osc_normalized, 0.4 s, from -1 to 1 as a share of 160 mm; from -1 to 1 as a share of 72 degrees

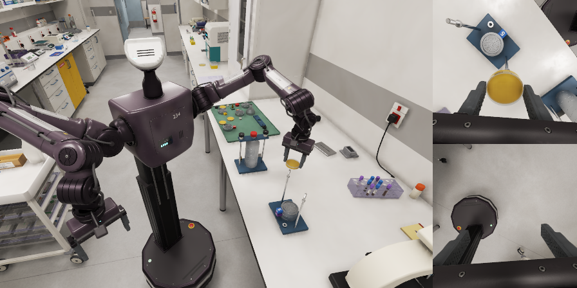R 320 -374 317, 0 0 -100, 0 -100 0, 110. L 520 325 287, 0 0 -100, -99 -10 0, 56. Base. Camera 785 -403 901, -57 58 -59, 72 70 -1

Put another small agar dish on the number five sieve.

[0.015, -0.019, -0.010, 0.000, 0.000, 0.000, -1.00, 0.016, -0.019, -0.002, 0.002, 0.001, 0.000, 0.05, 0.002, -0.002, -0.001]
